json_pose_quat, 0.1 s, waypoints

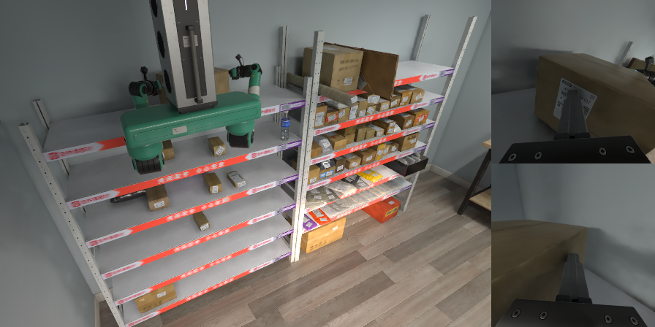R 560 -335 1781, 71 70 -10, 70 -72 -5, 0. L 477 -18 1781, 72 -67 -19, -59 -73 34, 0. Base. Camera -976 284 2165, 76 -39 -52, -47 -88 -3
{"right": {"position": [0.560, -0.335, 1.781], "rotation": [0.268, -0.693, -0.265, -0.614], "gripper": 0.000}, "left": {"position": [0.477, -0.018, 1.781], "rotation": [0.333, 0.757, -0.150, 0.542], "gripper": 0.000}, "base": [0.000, 0.000, 0.000]}

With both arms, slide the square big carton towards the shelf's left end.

{"right": {"position": [0.566, -0.264, 1.799], "rotation": [0.280, -0.684, -0.277, -0.615]}, "left": {"position": [0.487, 0.033, 1.798], "rotation": [0.306, 0.764, -0.131, 0.553]}}
